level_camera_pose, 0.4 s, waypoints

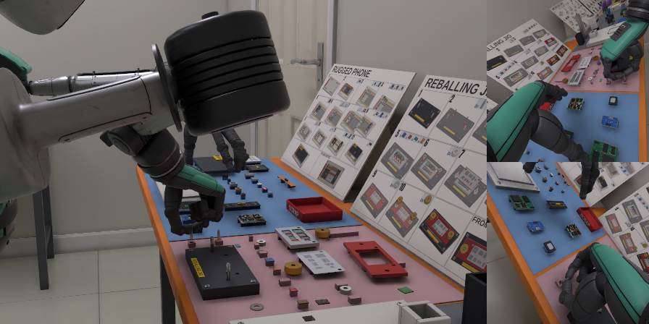R -80 314 889, 3 100 3, 72 -4 70, 0, tips 18 37 106, 19 53 108, 7 44 68, -10 41 61, -21 40 55. L -66 245 1072, 7 96 -29, -79 23 57, 96, tips 15 12 123, 21 -106 124, 4 -106 125, -13 -107 122, -28 -104 102. Base. Camera 335, 0 21 98, 100 0 0
R480579472503600503572496570000t500500500i500500500m500500500r500500500l500500500 L484561518507596471421523557096t500500500i500500500m500500500r500500500l500500500 B500500500

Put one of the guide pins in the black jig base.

R487567464t500502499i501498499 L483561518 B501500500
